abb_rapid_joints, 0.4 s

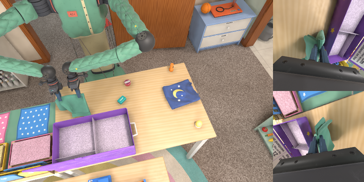R joints 94 58 -114 130 -128 68 173, 654 -240 938, 41 0 -91, -91 1 -41, 9. L joints 91 18 -108 116 58 -79 14, 657 -109 938, 42 0 -91, 91 -1 42, 10. Torso joints 728. Base. Camera 1387 202 2048, -52 6 -85, 20 98 -5
T_ROB_R: MoveAbsJ [94.1,57.8,-113.6,130.0,-127.5,68.1,172.9], vmax, fine, tool0;
T_ROB_R: g_MoveTo 8.5;
T_ROB_L: MoveAbsJ [90.9,17.7,-107.6,115.6,57.7,-79.0,14.4], vmax, fine, tool0;
T_ROB_L: g_MoveTo 9.7;
Set_torso [727.5];
Set_base [0.0,0.0,0.0];

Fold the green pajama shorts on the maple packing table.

T_ROB_R: MoveAbsJ [84.8,59.7,-107.1,131.8,-134.7,70.6,173.5], vmax, fine, tool0;
T_ROB_R: g_MoveTo 5.7;
T_ROB_L: MoveAbsJ [89.7,16.9,-109.7,117.1,53.4,-79.6,17.9], vmax, fine, tool0;
T_ROB_L: g_MoveTo 5.5;
Set_torso [728.9];
